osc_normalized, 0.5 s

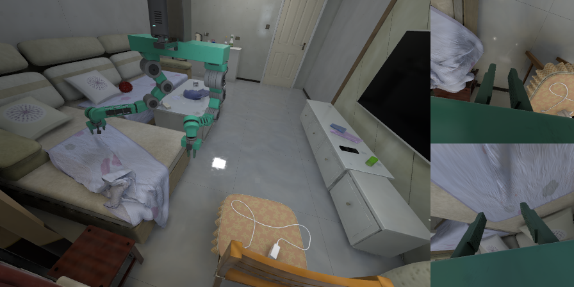R 287 -599 574, -22 -49 -84, 91 -41 0, 70. L 360 221 645, 1 0 -100, -3 100 0, 26. Base. Camera 1012 506 1334, -76 -16 -63, -28 96 9

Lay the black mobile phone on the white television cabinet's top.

[-0.001, -0.002, -0.082, 0.000, 0.000, 0.000, -0.35, 0.000, 0.000, -0.081, 0.000, 0.000, 0.000, 0.50, 0.000, 0.000, 0.000]
